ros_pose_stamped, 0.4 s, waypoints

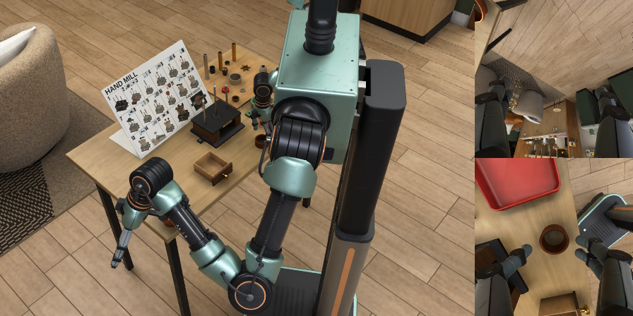R 229 -421 59, 0 0 -100, -70 71 0, 67, tips 0 -43 146, 12 41 146, -12 41 146. L 469 332 395, 44 8 -89, -18 98 0, 126, tips 0 75 145, 12 -74 147, -12 -74 147. Base. Camera 50 945 1382, 14 -67 -73, -98 -18 -2
right_pose: {position: {x: 0.2292, y: -0.4205, z: 0.0593}, orientation: {x: 0.379, y: -0.925, z: -0.002, w: 0.000}}
right_gripper: {position: 0.0674}
right_thumb: {thumb_x: 0.0000, thumb_y: -0.0432, thumb_z: 0.1457}
right_index: {index_x: 0.0115, index_y: 0.0414, index_z: 0.1465}
right_middle: {middle_x: -0.0115, middle_y: 0.0414, middle_z: 0.1465}
left_pose: {position: {x: 0.4686, y: 0.3324, z: 0.3951}, orientation: {x: -0.086, y: 0.969, z: 0.022, w: 0.230}}
left_gripper: {position: 0.1261}
left_thumb: {thumb_x: 0.0000, thumb_y: 0.0751, thumb_z: 0.1454}
left_index: {index_x: 0.0115, index_y: -0.0741, index_z: 0.1465}
left_middle: {middle_x: -0.0115, middle_y: -0.0741, middle_z: 0.1465}
base: {forward: 0.0000, left: 0.0000, turn_left: 0.000}

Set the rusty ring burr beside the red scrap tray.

right_pose: {position: {x: 0.2297, y: -0.4206, z: 0.0395}, orientation: {x: 0.304, y: -0.953, z: 0.000, w: -0.001}}
right_thumb: {thumb_x: 0.0000, thumb_y: -0.0437, thumb_z: 0.1457}
right_index: {index_x: 0.0115, index_y: 0.0417, index_z: 0.1465}
right_middle: {middle_x: -0.0115, middle_y: 0.0417, middle_z: 0.1465}
left_pose: {position: {x: 0.4687, y: 0.3322, z: 0.3951}, orientation: {x: -0.086, y: 0.969, z: 0.022, w: 0.230}}
